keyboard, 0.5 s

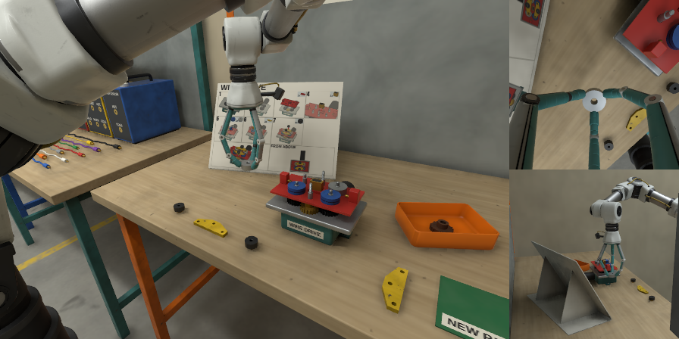R -29 278 637, 0 100 0, -45 0 -89, 33, tips 0 -22 199, 20 11 199, -20 12 199. Base. Camera 1205, -2 42 90, 100 5 0

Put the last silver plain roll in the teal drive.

> d85 r38 s62 q8 x15
